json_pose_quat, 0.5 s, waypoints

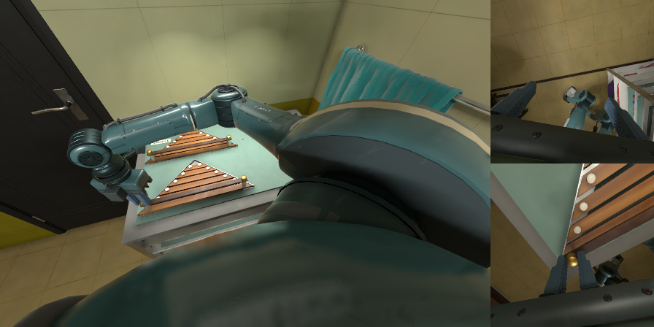R 463 -55 74, 0 0 -100, -79 -61 0, 18. L 302 435 237, 1 0 -100, 52 -85 0, 110. Base. Head -51 48. Camera 79 -61 503, 42 -52 -75, -78 -63 0
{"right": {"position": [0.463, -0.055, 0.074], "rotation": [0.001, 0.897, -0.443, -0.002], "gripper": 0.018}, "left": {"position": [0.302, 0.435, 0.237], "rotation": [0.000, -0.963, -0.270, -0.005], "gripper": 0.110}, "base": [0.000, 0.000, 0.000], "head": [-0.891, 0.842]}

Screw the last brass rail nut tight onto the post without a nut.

{"right": {"position": [0.463, -0.055, 0.075], "rotation": [0.001, 0.561, -0.828, 0.000], "gripper": 0.000}}
